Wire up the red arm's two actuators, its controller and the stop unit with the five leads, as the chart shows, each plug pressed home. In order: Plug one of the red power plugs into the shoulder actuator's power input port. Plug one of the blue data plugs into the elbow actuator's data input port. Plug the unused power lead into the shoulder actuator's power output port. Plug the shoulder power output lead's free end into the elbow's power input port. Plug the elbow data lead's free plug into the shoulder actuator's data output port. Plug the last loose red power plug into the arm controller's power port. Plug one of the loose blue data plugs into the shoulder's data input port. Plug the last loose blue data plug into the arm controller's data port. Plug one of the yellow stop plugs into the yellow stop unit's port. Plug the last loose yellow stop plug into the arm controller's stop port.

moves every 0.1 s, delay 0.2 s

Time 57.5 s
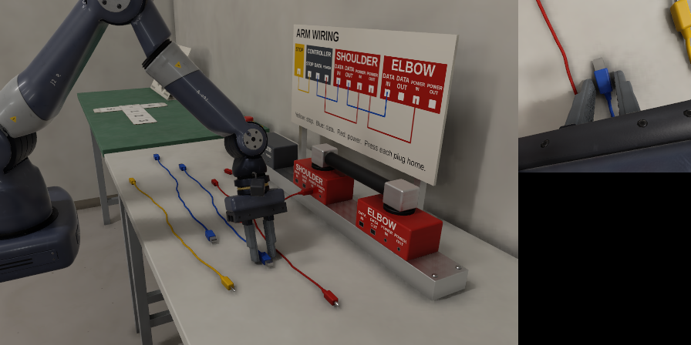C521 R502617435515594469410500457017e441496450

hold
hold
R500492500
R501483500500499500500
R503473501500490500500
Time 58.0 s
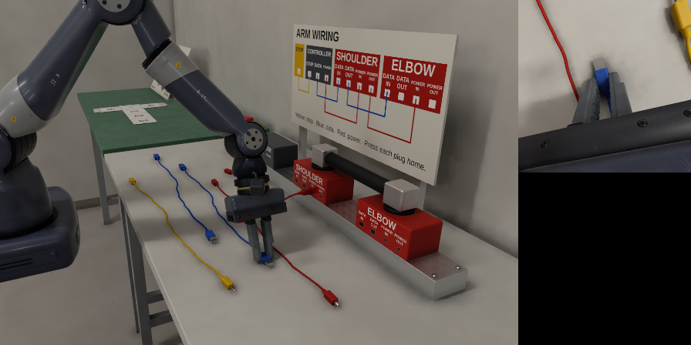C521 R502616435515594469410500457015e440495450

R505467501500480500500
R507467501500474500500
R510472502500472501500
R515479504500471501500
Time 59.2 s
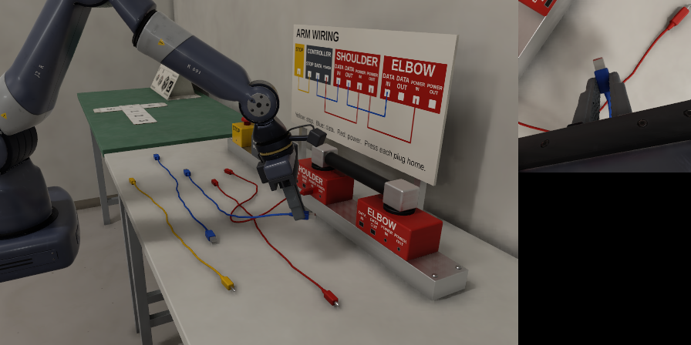C521 R524596439534594501502500400015e434490443

R527507508500472499500
R525512508500477500500
R521516508500484500500
R515515506500492499500
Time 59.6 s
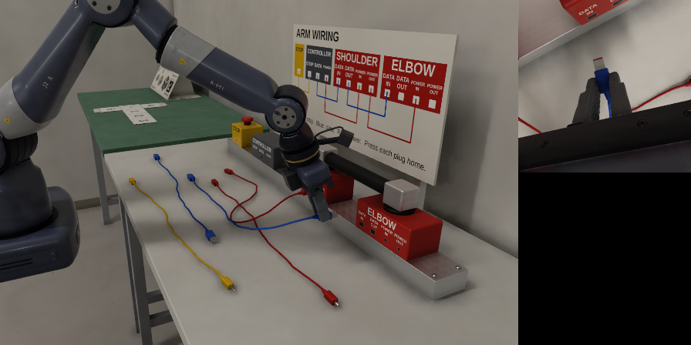C521 R535600443531594513538500408015e444499441

R508510504500497499500
R503504502
hold
hold
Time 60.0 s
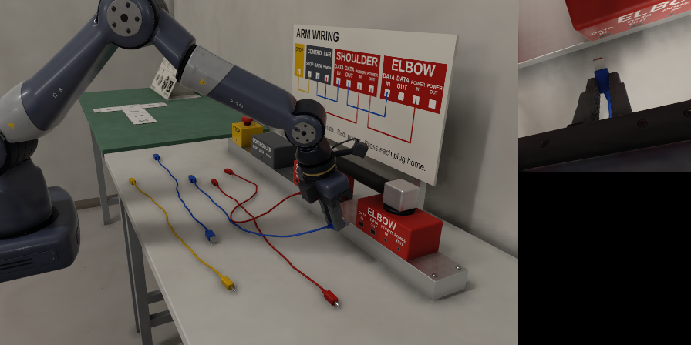C521 R539604445531594515543500410015e448505441

hold
R503500496
R508500494
R510500495
R509499497
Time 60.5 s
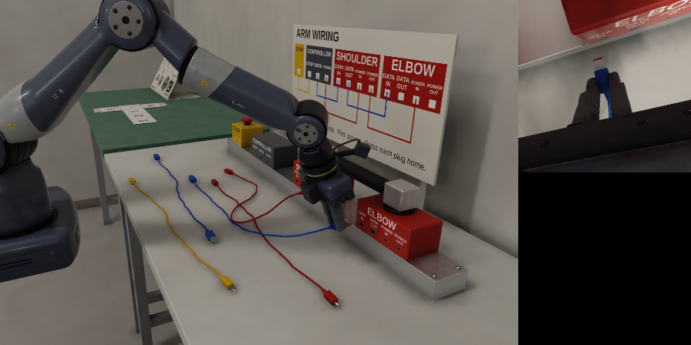C521 R541605443531594515543500410015e449506441

R506500499
R504499501
R504499503
R504499503
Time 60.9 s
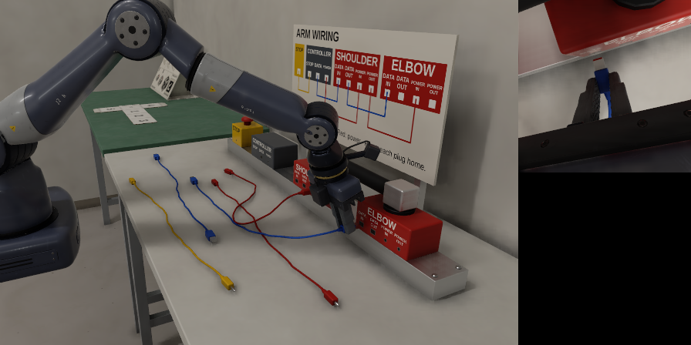C521 R544605443531594515543500410015e451509440

R505499503
R505499502
R506499503
R507499503
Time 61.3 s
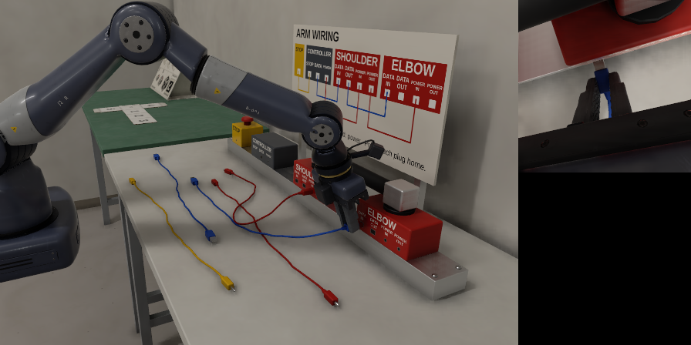C521 R546605444531594515543500410015e452511441

R507499503
R508499504
hold
R505499502
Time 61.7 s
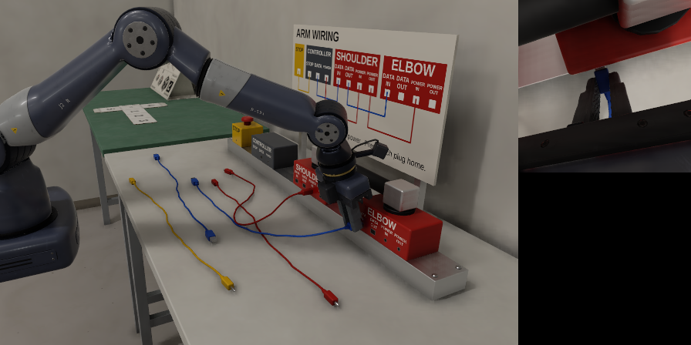C521 R548605445530594515543500410015e454513441

hold
hold
R501499500
R497499499
R497499498
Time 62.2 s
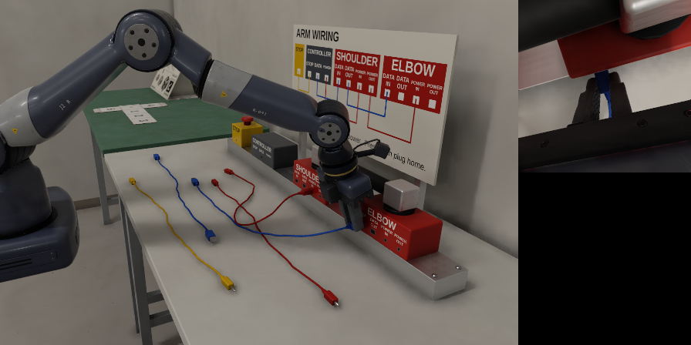C521 R548605445531594515543500410015e454513441

R497499499
R497499499
hold
R497499499500500500514
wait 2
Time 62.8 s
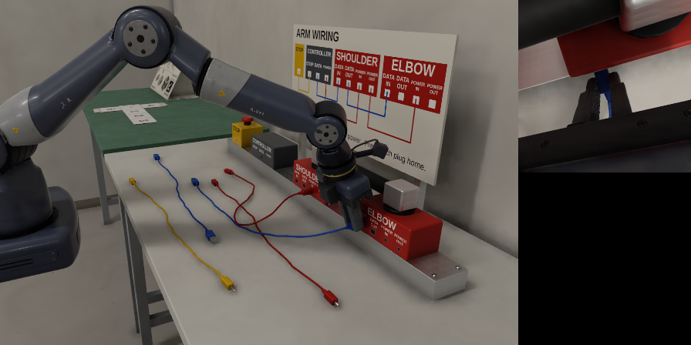C521 R548605445532594515543500410015e453512441

hold
R499498500
R495493498
R490486498500499500500
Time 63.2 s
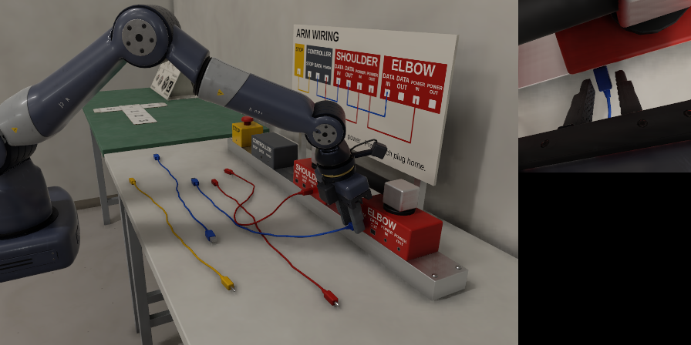C521 R547605444532594515543500410029e453512441

R479479505500495500500
R467477516500490501500
R459482530500485500500
R457491541500480500500
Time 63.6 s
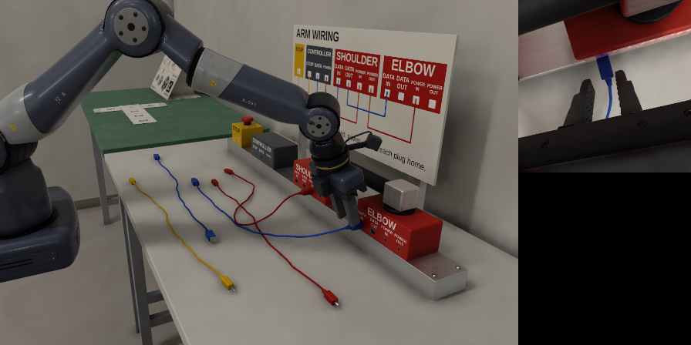C521 R541598446531594516547500412029e446502442

R456497548500476501500
R457499549500474501500
R458501549500473501500
R459502549500472501500
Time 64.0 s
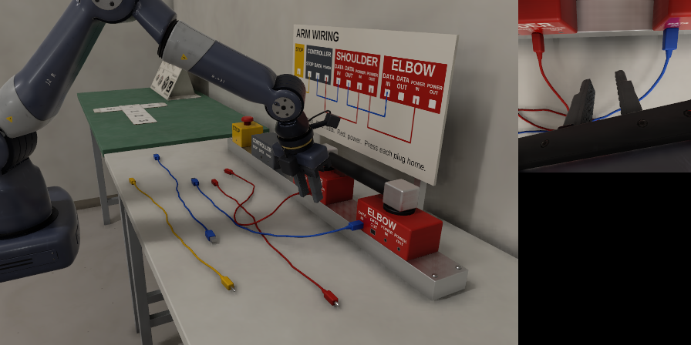C521 R523595464524594525572500431029e437492449

R458503551500470500500
R458503550501470500500
R459503549501471501500
R460504548500472501500
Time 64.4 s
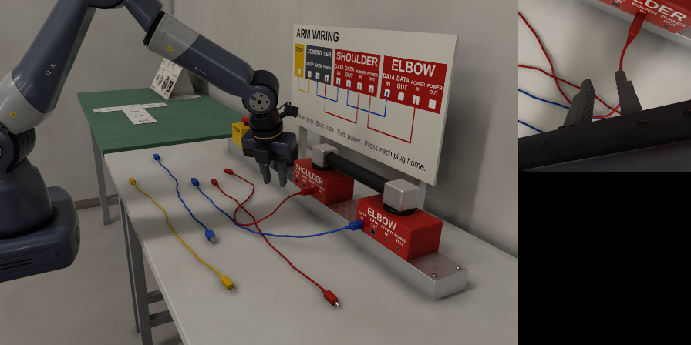C521 R505596486512594532595499468029e431488457

R460505548500473500500
R459507548500474500500
R461510547500476500500
R464513543500479501500
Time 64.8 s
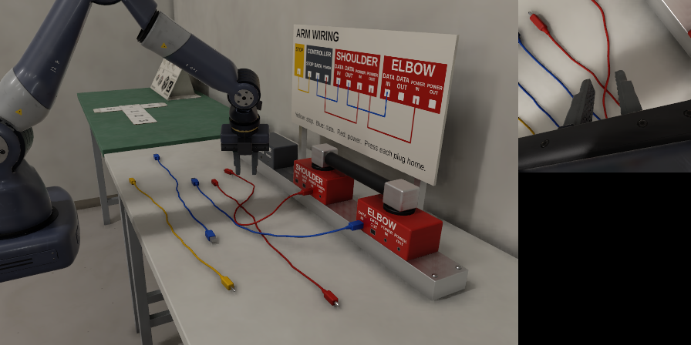C521 R485599510496594533599500514029e428488468

R470516535501484501500
R478518525501489500500
R486514516500493500500
R492509509
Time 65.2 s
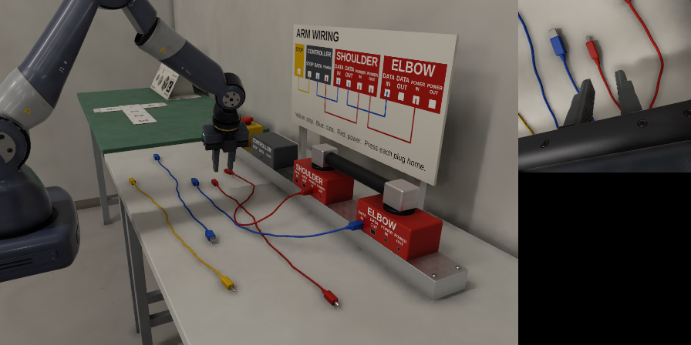C521 R473605525487594531593500537029e427491477

R497504504501499500500
hold
hold
hold
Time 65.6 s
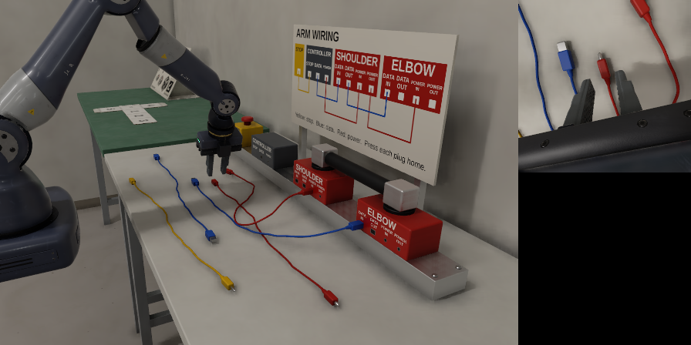C521 R470609529486594531591500542029e428492480

hold
hold
R500499498
hold
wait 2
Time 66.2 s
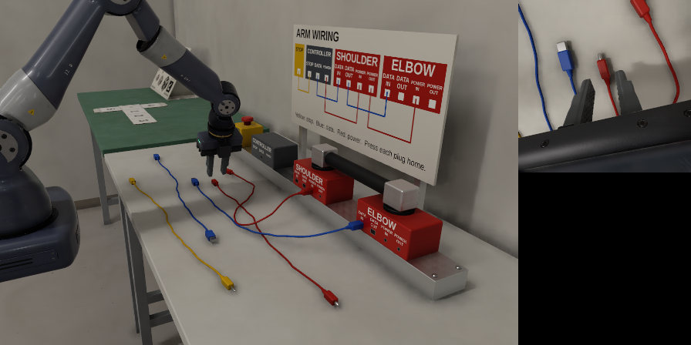C521 R470609529486594531591500542029e428492480

R498505501
R497512503500499500500
R497516505
R497516505
R497513504
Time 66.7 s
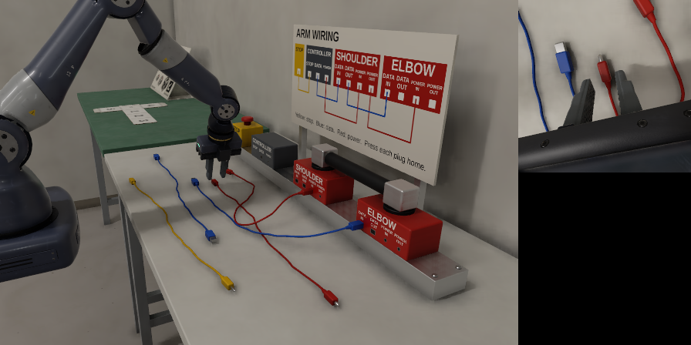C521 R469614531485594530590500543029e430495482

R498507502
R499503500
hold
hold
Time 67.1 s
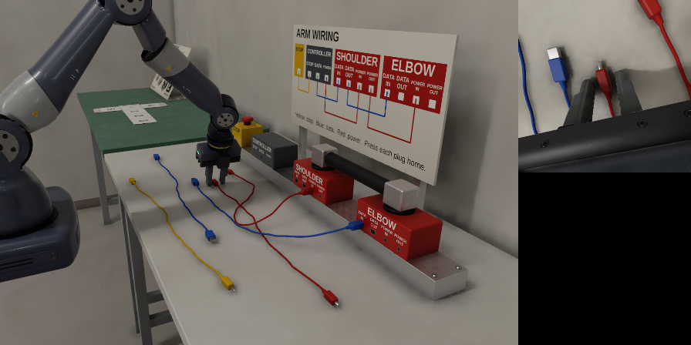C521 R469617532485594530590500543029e431497484

R500499499500500500471
hold
hold
R499499500
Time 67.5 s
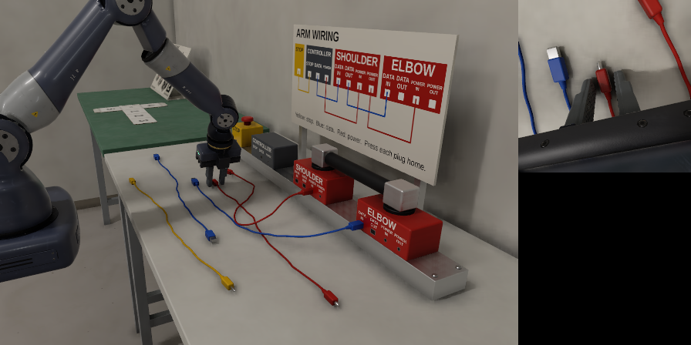C521 R469617532485594530590500543017e431497484

hold
hold
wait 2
R501492497
R503482495500501500500
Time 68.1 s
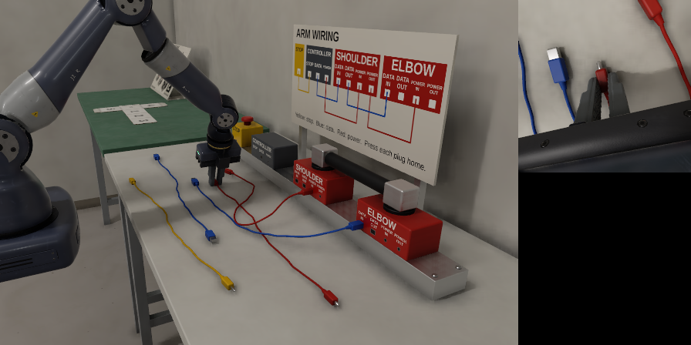C521 R469617532485594530590500543012e431497484

R507469490500508500500
R513459483500516500500
R522462471500525500500
R531472461500531500500
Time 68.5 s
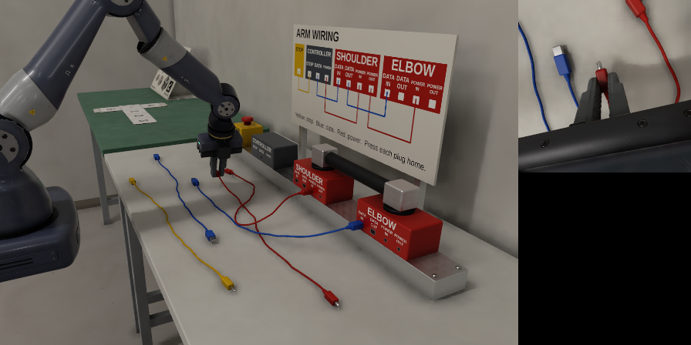C521 R473603526491594533596500526012e426490478

R537483456500535500500
R537491456499537500500
R537495456499537499500
R536498456500536499500
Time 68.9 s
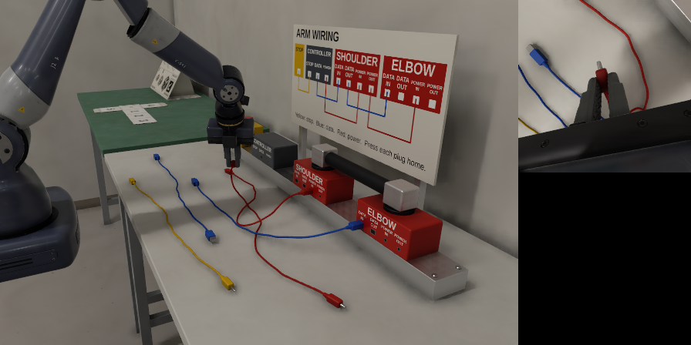C521 R487596510506594533598501479012e425485467

R538500455500537500500
R540501455499537500500
R541504457499534499500
R542507460499531499500
